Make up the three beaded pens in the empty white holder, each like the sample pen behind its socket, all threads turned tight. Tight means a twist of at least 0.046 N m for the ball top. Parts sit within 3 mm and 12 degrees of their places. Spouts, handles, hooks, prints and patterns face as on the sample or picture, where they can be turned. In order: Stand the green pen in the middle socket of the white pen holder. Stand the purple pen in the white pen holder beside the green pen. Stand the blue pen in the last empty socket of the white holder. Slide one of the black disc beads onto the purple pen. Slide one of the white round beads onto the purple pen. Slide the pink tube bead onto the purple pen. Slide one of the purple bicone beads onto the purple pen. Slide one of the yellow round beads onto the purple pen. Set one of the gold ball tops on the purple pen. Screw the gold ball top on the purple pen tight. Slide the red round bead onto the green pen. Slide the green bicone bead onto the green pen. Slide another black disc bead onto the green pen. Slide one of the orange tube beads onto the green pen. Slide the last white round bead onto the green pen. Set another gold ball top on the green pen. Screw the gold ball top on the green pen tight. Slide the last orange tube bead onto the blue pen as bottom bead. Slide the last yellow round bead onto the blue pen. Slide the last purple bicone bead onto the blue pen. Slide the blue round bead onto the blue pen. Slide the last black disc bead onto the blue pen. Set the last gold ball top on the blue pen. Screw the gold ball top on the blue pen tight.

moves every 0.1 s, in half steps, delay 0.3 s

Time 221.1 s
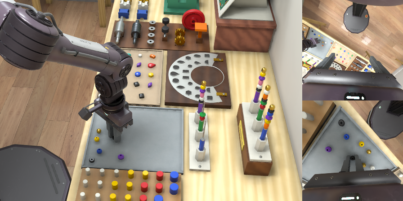C544 R479732448500600500429500570014e445612402 L431632524500600500457500590110e377539579

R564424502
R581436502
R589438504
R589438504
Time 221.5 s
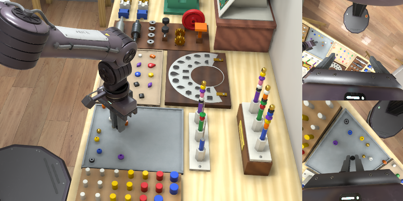C544 R488715448501600500429500571015e444609401 L431632524500600500457500590110e377539579

R589440502e543482543 Le503502497
R587440502e545478553
R587438502
R587440502500500500500
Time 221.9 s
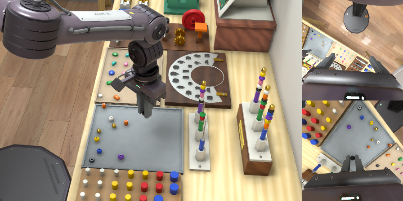C544 R508702449500600500429500570014e452606408 L431632524500600500457500590110e377539579

R591452501e553472586
R590468500e556480608
R576480501e544492601
R547494499
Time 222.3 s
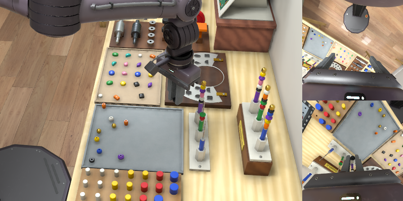C544 R529690449499600501429499570014e462601423 L431632524500600500457500590110e376540579

R520496497
R501498498
hold
hold
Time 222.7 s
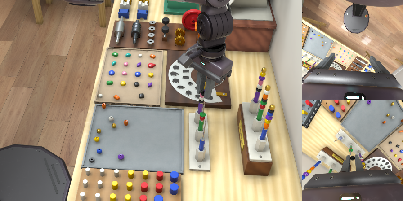C544 R541688449500600500429500570014e469600438 L431632524500600500457500590110e376540579

hold
hold
hold
hold
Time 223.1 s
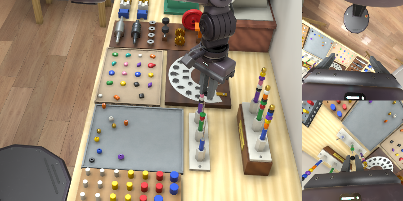C544 R541687449500600500429500570014e469601439 L431632524500600500457500590110e376540579

hold
hold
R492498500
hold
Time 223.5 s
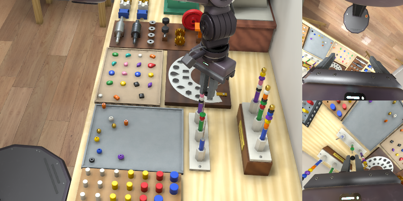C544 R542688449500600500429500570014e469601439 L431632524500600500457500590110e376540579

R492496502
hold
hold
hold
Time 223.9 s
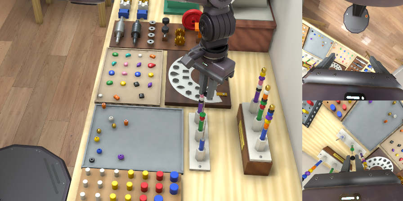C544 R541688449500600500429500570014e469600438 L431632524500600500457500590110e376540579

R493508497
R493518496
R493520496
R495518497
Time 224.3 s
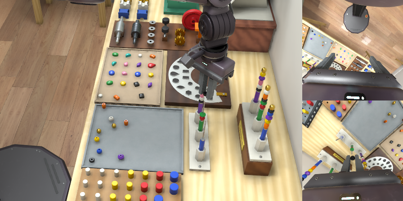C544 R541688449500600500429500570014e469601438 L431632524500600500457500590110e376540579

R496514501
R495514503
R494520501
R496524501
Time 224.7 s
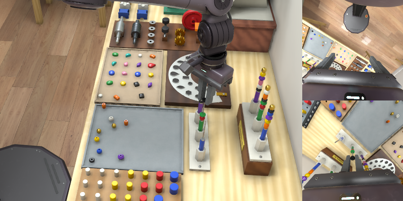C544 R541693448500600500429500570014e469603438 L431632524500600500457500590110e376540579

R496528501
R494530501
R494526501
R496516501
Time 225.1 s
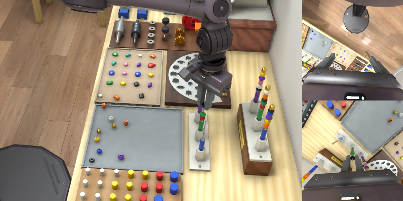C544 R541699448500600500429500570014e469606439 L431632524500600500457500590110e376540579

R494508499
hold
hold
hold
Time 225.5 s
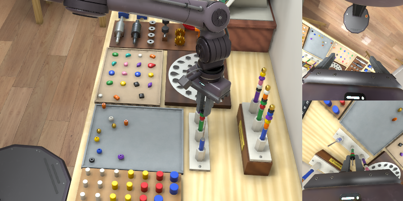C544 R541703448500600500429500570014e469609440 L431632524500600500457500590110e376540579

hold
R496500501500500500511
hold
hold
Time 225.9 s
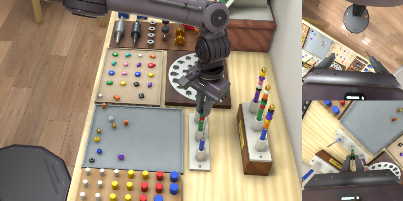C544 R541703448500600500429500570014e469609440 L431632524500600500457500590110e376540579

R494498501
R494486501
R494466501
R488446503
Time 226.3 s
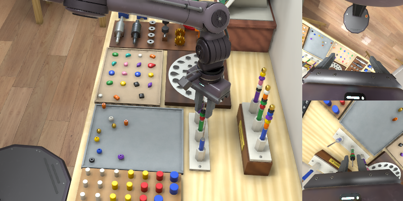C544 R541704448500600500429500570025e469609440 L431632524500600500457500590110e376540579

R476430503
R455454510
R426506517e472490435
R408542521e469504435 Le505500495
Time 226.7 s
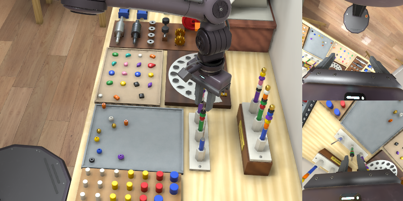C544 R539693448500600500429500570025e468603434 L431632524500600500457500590110e376540579

R405552524500500500500
R405552526
R408550528
R405552526
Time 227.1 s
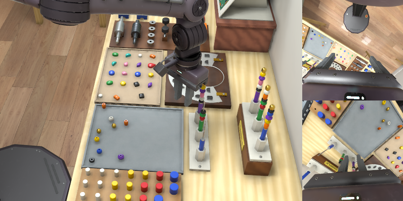C544 R519701453500600500429500571025e460603419 L431632524500600500457500590110e376540579

R405552526
R409554523
R413556522
R432554518e503512503
